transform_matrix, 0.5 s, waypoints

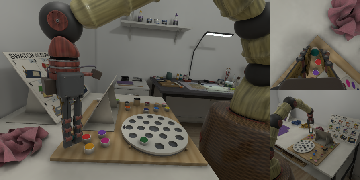R 601 482 67, 0 0 -100, 93 -36 0, 26. Base. Camera 334 701 299, 35 -89 -28, -92 -38 8
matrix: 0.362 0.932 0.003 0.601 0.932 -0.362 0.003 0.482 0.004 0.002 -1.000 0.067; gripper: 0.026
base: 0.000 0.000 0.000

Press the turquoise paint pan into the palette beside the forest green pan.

matrix: 0.362 0.932 0.002 0.439 0.932 -0.362 0.002 0.395 0.002 0.001 -1.000 0.087; gripper: 0.017
